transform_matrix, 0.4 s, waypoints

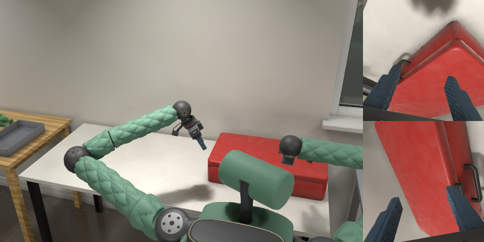R 624 -98 288, 75 1 -66, -66 9 -75, 60. L 629 304 280, 20 -41 -89, 88 47 -2, 59. Base. Camera -812 -110 1146, 84 30 -44, 33 -95 -3
right matrix: -0.052 -0.656 0.753 0.624 -0.996 0.087 0.008 -0.098 -0.071 -0.750 -0.658 0.288; gripper: 0.060
left matrix: -0.428 0.882 0.196 0.629 0.780 0.471 -0.413 0.304 -0.457 -0.024 -0.889 0.280; gripper: 0.059
base: 0.000 0.000 0.000

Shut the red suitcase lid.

right matrix: -0.053 -0.739 0.671 0.626 -0.997 0.076 0.005 -0.112 -0.055 -0.669 -0.741 0.319
left matrix: -0.428 0.882 0.196 0.629 0.780 0.471 -0.412 0.304 -0.456 -0.024 -0.890 0.280
